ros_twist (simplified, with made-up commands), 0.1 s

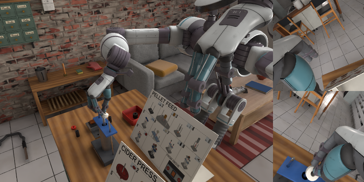R 783 41 261, 1 1 -100, 100 6 1, 0, tips 22 50 153, 34 65 154, 9 65 154. L 678 524 576, 0 0 -100, -98 -19 0, 119, tips 21 14 152, 30 -130 154, 6 -130 154. Base. Camera 989 773 793, -40 -76 -51, -87 48 -3

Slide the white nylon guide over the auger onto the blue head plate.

right_twist: {linear: {x: 0.009, y: 0.004, z: 0.001}, angular: {x: 0.00, y: 0.00, z: 0.00}}
right_gripper: {position: 0.000}
right_thumb: {thumb_x: 0.000, thumb_y: 0.010, thumb_z: 0.002}
right_index: {index_x: 0.000, index_y: 0.000, index_z: 0.000}
right_middle: {middle_x: 0.000, middle_y: 0.000, middle_z: 0.000}
left_twist: {linear: {x: 0.000, y: 0.000, z: 0.000}, angular: {x: 0.00, y: 0.00, z: 0.00}}
left_gripper: {position: 0.119}
left_thumb: {thumb_x: 0.000, thumb_y: 0.000, thumb_z: 0.000}
left_index: {index_x: 0.000, index_y: 0.000, index_z: 0.000}
left_middle: {middle_x: 0.000, middle_y: 0.000, middle_z: 0.000}
cmd_vel: {linear: {x: 0.000, y: 0.000}, angular: {z: 0.00}}
